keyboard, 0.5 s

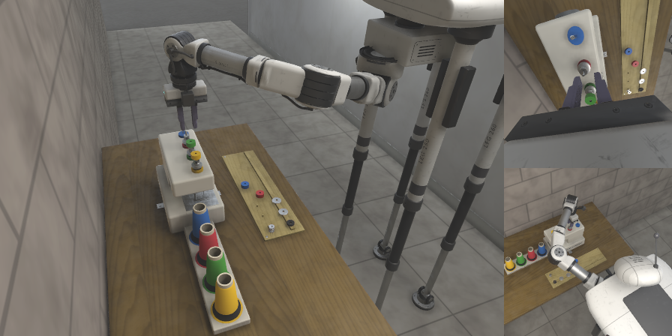R -182 519 940, -1 100 0, 94 1 33, 24. Base. Camera 775, 0 58 81, 100 0 0

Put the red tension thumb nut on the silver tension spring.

> d51 f21 s6 z9
